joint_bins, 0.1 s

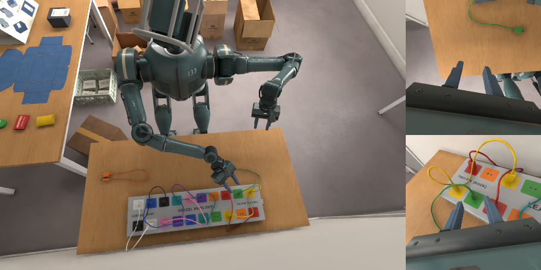R joints 79 -8 -96 65 -139 43 55, 573 219 97, 60 50 -62, 64 -77 1, 43. L joints 129 91 -105 133 -87 99 22, 335 365 235, 27 6 -96, -32 -94 -15, 42. Torso joints 308. Base. Camera 711 19 1045, -40 8 -91, 10 99 4

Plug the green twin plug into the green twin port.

134 139 130 151 131 142 132 99 123 121 125 125 129 122 146 96 128 128 128 128
